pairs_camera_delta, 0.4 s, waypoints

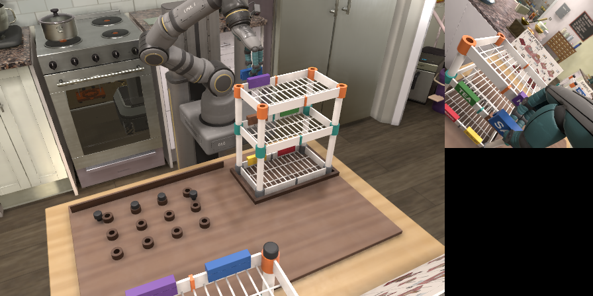R 78 -204 944, 3 82 58, 42 51 -75, 7, tips 13 27 104, 20 47 105, 5 47 106. Base. Camera 663, -3 -82 -57

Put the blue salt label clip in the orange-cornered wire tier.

position x=+89 y=-28 z=-35 rotation rx=-0.3 ry=+0.4 rz=+0.2 grip=-7 thumb thumb_x=+1 thumb_y=+12 thumb_z=-4 index index_x=-2 index_y=-6 index_z=-2 middle middle_x=+0 middle_y=-6 middle_z=-2
